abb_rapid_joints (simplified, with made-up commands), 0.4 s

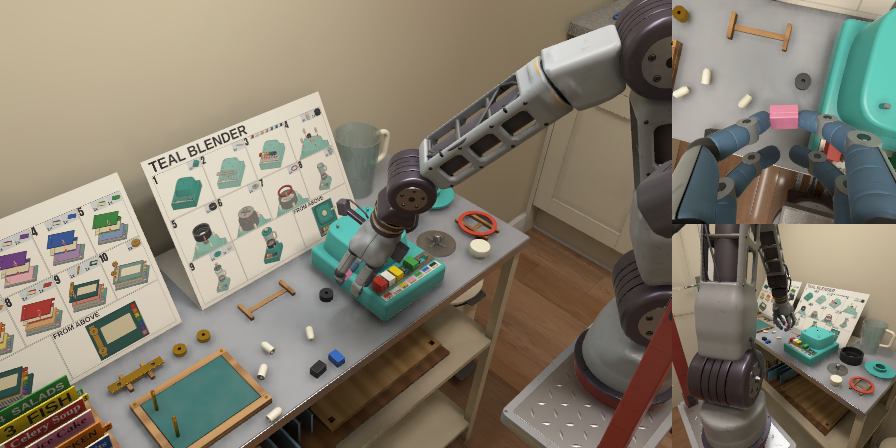R joints -36 12 126 -10 24 121, 716 273 114, 30 13 -94, 25 -97 -6, 22, tips 18 -18 147, 18 20 147, -18 12 145, -18 -12 145. Torso joints 314. Base. Camera 139 881 924, 56 -54 -63, -68 -73 2
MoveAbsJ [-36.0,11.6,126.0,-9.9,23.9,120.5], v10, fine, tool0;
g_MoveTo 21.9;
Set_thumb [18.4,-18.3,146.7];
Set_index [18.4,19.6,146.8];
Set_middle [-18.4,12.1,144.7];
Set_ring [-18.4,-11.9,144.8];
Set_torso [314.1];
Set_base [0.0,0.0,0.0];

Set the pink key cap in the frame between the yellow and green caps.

MoveAbsJ [-26.7,6.1,132.1,17.1,20.4,129.8], v300, fine, tool0;
g_MoveTo 6.0;
Set_thumb [18.4,-8.7,143.7];
Set_index [18.4,5.0,141.7];
Set_middle [-18.4,6.4,142.2];
Set_ring [-18.4,-5.0,142.3];
Set_base [0.1,0.0,0.0];
